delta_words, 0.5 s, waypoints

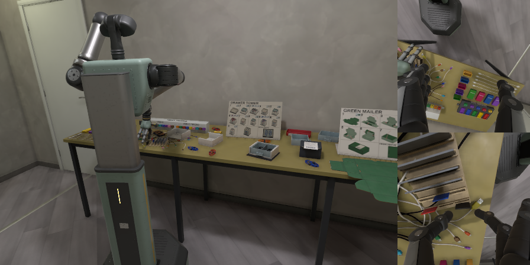R -412 605 1681, -10 100 1, -31 -2 -95, 41, tips 0 -30 145, 23 103 129, 0 29 147, -23 102 129. L -692 323 1638, 0 100 0, -99 0 10, 126, tips 0 76 145, 23 -74 147, 0 -74 147, -23 -74 147. Base. Camera 659, -1 32 95, 100 4 0

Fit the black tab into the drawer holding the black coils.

R right 1 down 22 away 1 tipaway 0 close 1t500500500i500500500m500500500r500500501 L right 0 B500500500
